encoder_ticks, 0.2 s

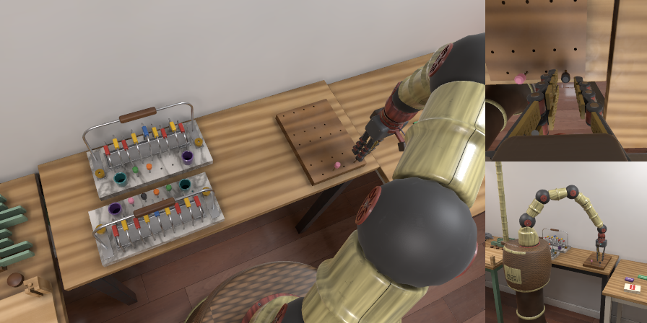R joints 48 35 37 74 0 33 -55, 448 -462 77, 0 0 -100, 12 -99 0, 24. Torso joints 412. Base. Camera 85 142 1005, 40 -22 -89, -30 -95 10
2594,2446,2472,2891,2048,2426,1426,24,412,0,0,2048

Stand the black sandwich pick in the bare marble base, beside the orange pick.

2592,2444,2473,2893,2048,2425,1428,24,412,0,0,2048
